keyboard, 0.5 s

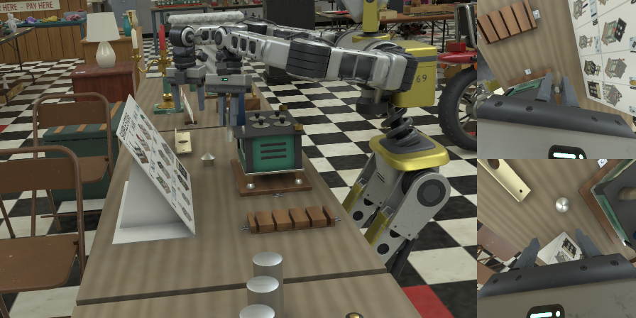R -170 395 1715, 2 100 4, 92 0 -38, 70. L -48 380 1450, -7 98 -17, -92 0 40, 18. Base. Camera 596, -2 32 95, 100 6 0

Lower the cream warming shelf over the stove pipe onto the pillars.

R> a34 f55 w115 i2 q15 L> d34 r32 w49 x18
